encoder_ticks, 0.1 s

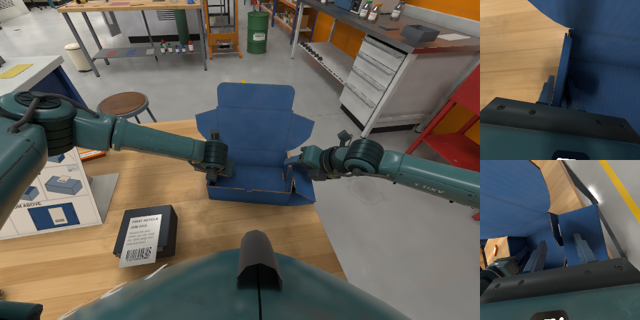R joints 64 54 -84 111 -126 41 -104, 508 -138 88, 51 44 -74, -3 -85 -53, 52. L joints 85 24 -116 96 -131 68 -96, 522 121 23, 47 16 -87, -4 -98 -20, 23. Torso joints 423. Base. Head 4 47. Camera 106 5 531, 68 5 -73, 7 -100 0
2775,2663,1092,3307,612,2518,867,52,3015,2322,725,3141,563,2822,951,23,423,0,0,2048,2093,2582

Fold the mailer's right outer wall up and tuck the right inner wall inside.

2796,2587,1085,3303,545,2634,922,56,3000,2320,713,3132,531,2813,969,22,422,0,0,2048,2093,2581
